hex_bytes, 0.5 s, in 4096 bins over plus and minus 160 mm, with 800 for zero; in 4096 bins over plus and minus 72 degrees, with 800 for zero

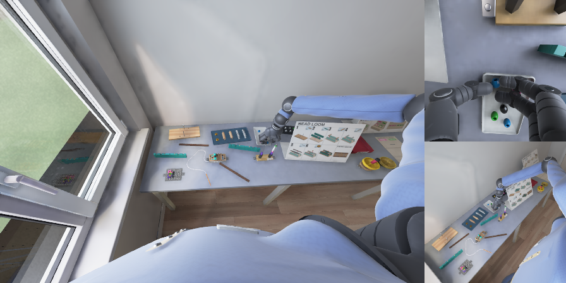R 402 833 637, 0 99 10, -100 0 0, 7, tips 0 -16 158, 15 16 160, -15 10 158. Camera 845, 0 79 61, 100 0 0

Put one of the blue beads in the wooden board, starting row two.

7A48166E87FF7FA800FFF800800800800800800800800800
